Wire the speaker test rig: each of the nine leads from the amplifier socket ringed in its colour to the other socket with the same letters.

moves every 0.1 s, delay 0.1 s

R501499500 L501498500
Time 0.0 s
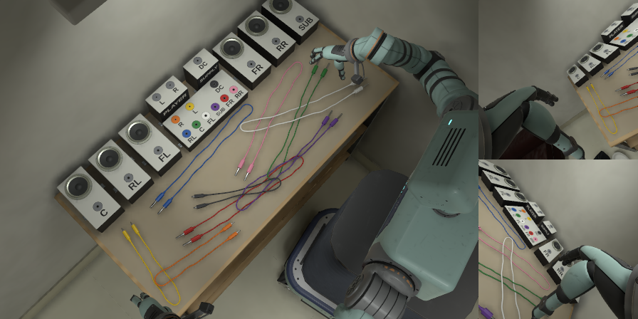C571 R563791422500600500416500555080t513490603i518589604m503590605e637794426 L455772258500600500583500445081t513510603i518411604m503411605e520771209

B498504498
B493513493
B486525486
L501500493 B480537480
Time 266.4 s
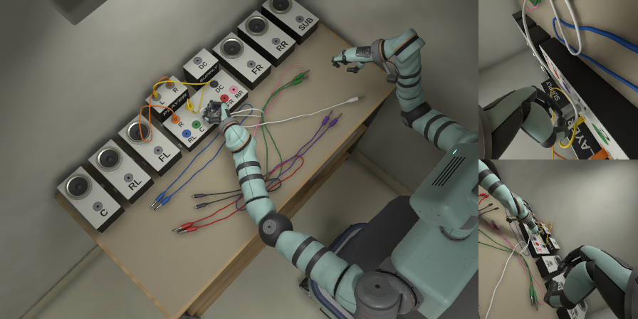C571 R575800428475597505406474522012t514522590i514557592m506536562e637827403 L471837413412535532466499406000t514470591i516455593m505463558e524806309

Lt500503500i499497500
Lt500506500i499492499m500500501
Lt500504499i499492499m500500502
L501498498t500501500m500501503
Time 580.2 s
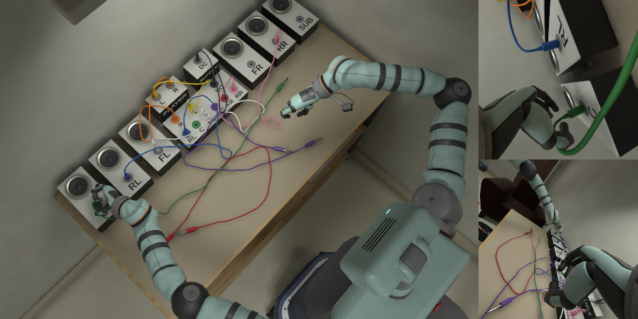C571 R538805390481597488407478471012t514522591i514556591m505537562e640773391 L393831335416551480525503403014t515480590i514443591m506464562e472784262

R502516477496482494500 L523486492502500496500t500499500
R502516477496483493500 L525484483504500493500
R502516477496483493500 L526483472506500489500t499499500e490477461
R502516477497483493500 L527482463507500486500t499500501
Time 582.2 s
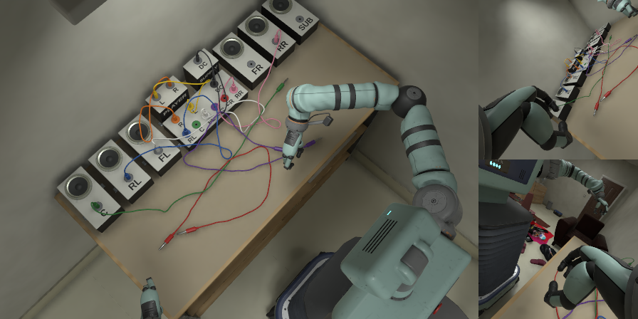C571 R541825364521595477442493419012t514522591i514556591m505537562e616785393 L447800268491596525530527408013t514478590i514443591m506464562e497756175

hold
hold
hold
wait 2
R502499500 L500499501
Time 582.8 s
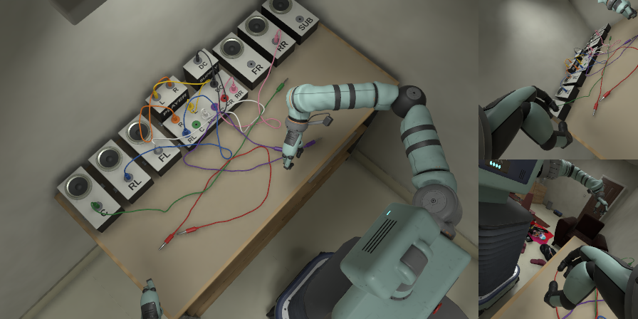C571 R541825364521595477442493419012t514522591i514556591m505537562e616785393 L447800267492596525530526408013t514478590i514443591m506464562e497757174

hold
hold
hold
B503499500
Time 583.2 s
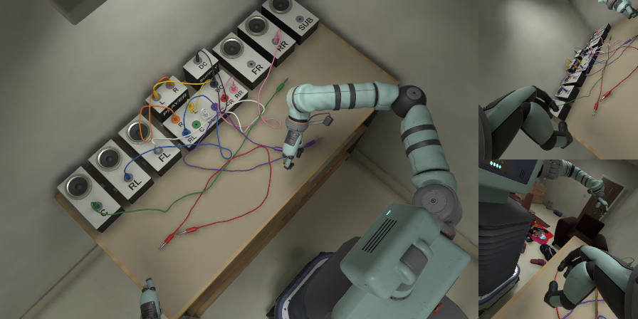C571 R541825364521595477442493419012t514522591i514556591m505537562e616785393 L447800268492596525530526408013t514478590i514443591m506464562e497756175

B514494500
B528489500
L499500506 B541484500
B548481500
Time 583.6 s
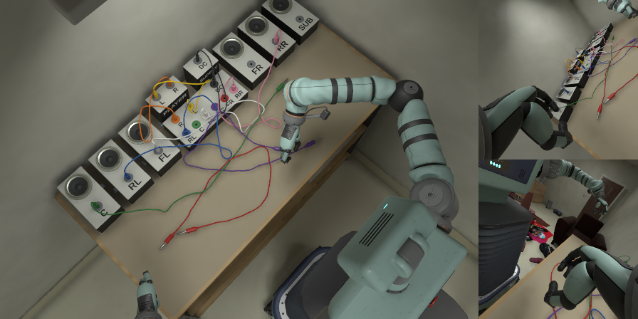C571 R538824371521595477442494419012t514522591i514556591m505537562e613786399 L444799274491596525530527408013t514478590i514443591m506464562e494756181

B551480500
B548481500
B540484500
B528489500
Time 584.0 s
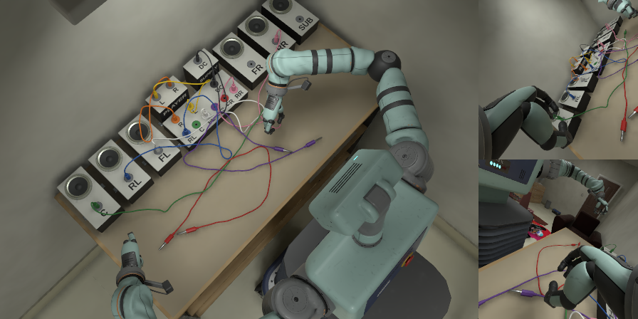C571 R527826394521595476442493419012t514522591i514556591m505537562e603786420 L433800298492597524530526408013t514478590i514443591m506464562e484757202

B514494500
hold
hold
hold
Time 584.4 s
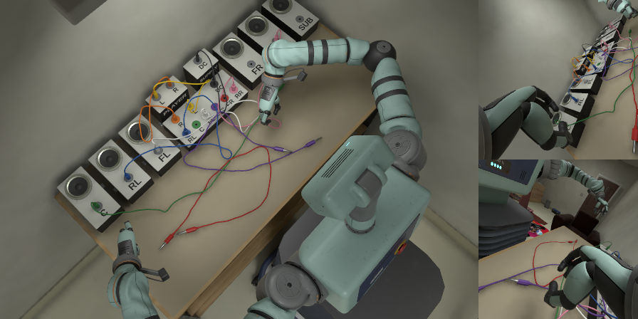C571 R525825399521595477442493419012t514522591i514556591m505537562e600785428 L431799302491596525530526408013t514478590i514443591m506464562e482757209

hold
hold
hold
hold
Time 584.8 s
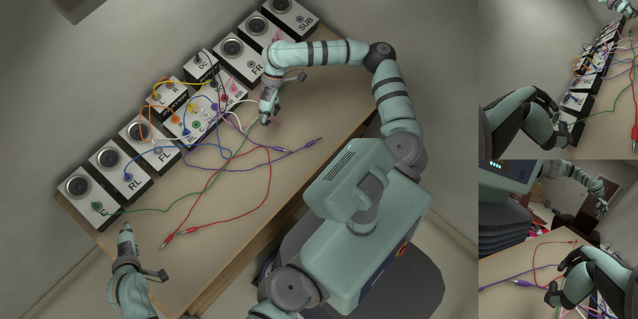C571 R524825399521595477442493419012t514522591i514556591m505537562e600786427 L431800302492597525530526408013t514478590i514443591m506464562e481756209

hold
hold
R501504497500498499500
R501511494500495498500
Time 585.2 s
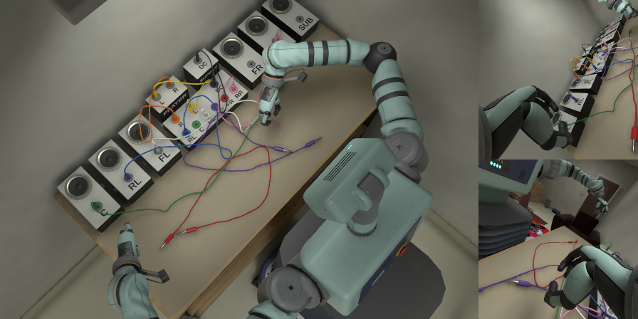C571 R525825398521595477442493419012t514522591i514556591m505537562e600785427 L431800302492596525530526408013t514478590i514443591m506464562e481756209

R502520488500492496500
R503527483500489495500
R503530481500487495500
R502529482501487495500
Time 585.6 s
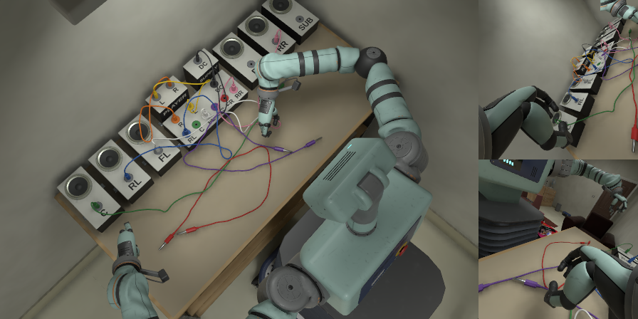C571 R526835393530593480454497412012t514522591i514556591m505537562e594790426 L431800302492597525530526408013t514478590i514443591m506464562e481756209

R502522486501490496500
R502513491501494497500
R502506496
hold
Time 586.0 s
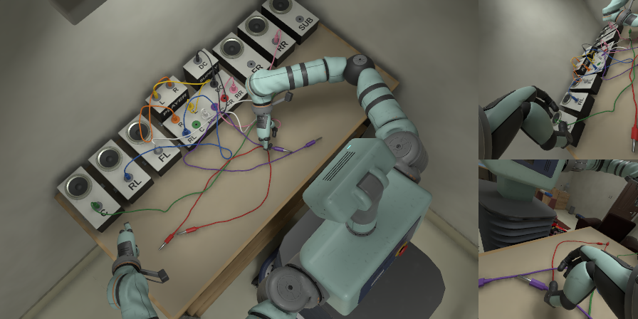C571 R526844388538591486465500406012t514522591i514556591m505537562e587795424 L431800302492596525530526408013t514478590i514443591m506464562e481756209

hold
hold
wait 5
R504503500500498500500
R507509499500497500500
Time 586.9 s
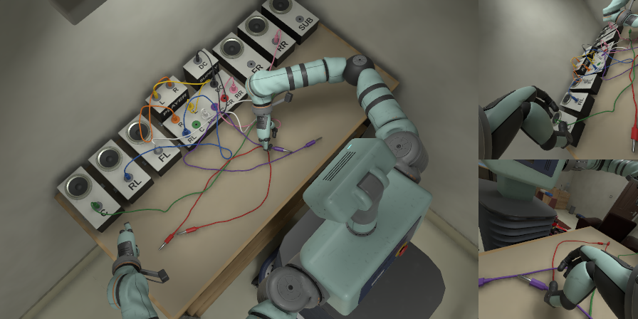C571 R526845388538591486466500406012t514522591i514556591m505537562e587796423 L431800302492596525530526408013t514478590i514443591m506464562e481756209

R510515497500496500500
R513519496499494500500
R511520498500495500500
R506517499
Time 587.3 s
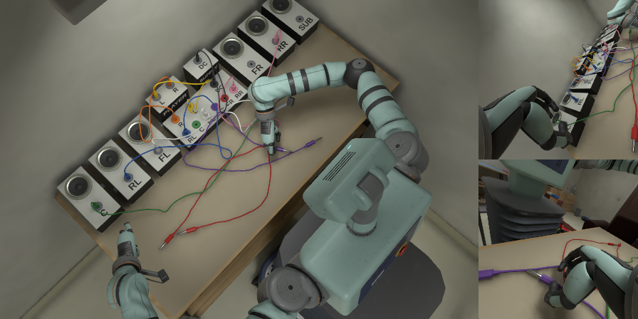C571 R531852387539591488473500404012t514522591i514556591m505537562e588799423 L431800302492596525530526408013t514478590i514443591m506464562e481756209

R503511499500499500500
R502506499
hold
hold
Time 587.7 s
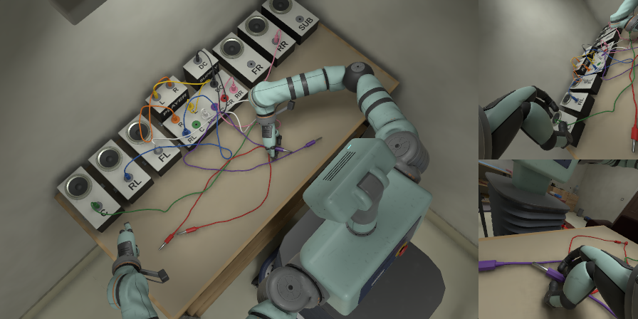C571 R532857386540591489474500403012t514522591i514556591m505537562e588803422 L431800302492596525530526408013t514478590i514443591m506464562e481756209

hold
Rt501505500i501496501
hold
Ri500495500
Ri500495500
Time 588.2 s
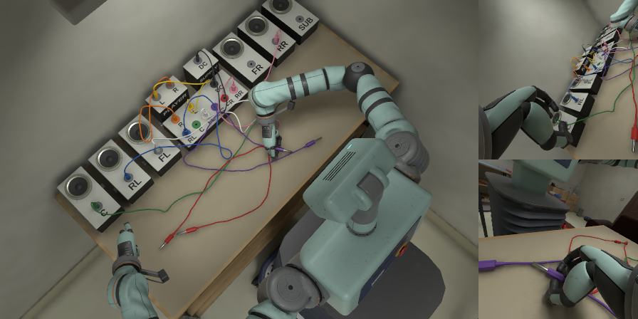C571 R532857386540591489474500403007t515525591i515553592m505537562e588803422 L431800302492596525530526408013t514478590i514443591m506464562e481756209

Rt500502500i500495500
Ri501495500
Rt500501498i501496498
Rt501510494i502489493m500500498
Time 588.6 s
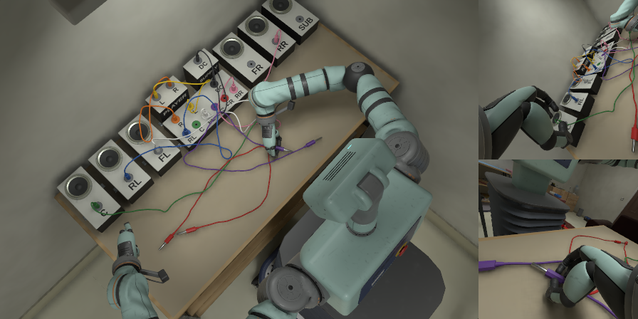C571 R532857386540591489474500403003t515527591i515549592m505536562e588803422 L431800302492596525530526408013t514478590i514443591m506464562e481756209

Rt502518488i503483487m500500497
R501499500t503520487i505482486
Rt502520488i504481487m500500497
Rt501516492i503484490
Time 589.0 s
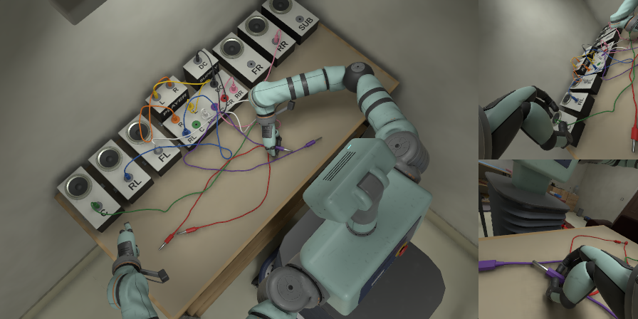C571 R532857386540591489474500403002t515528590i515548591m505537559e588803422 L431800302492596525530526408013t514478590i514443591m506464562e481756209

Rt501511495i503488493m500500497
Rt501509495i502489494
Rm500500497
R501498500t501510495
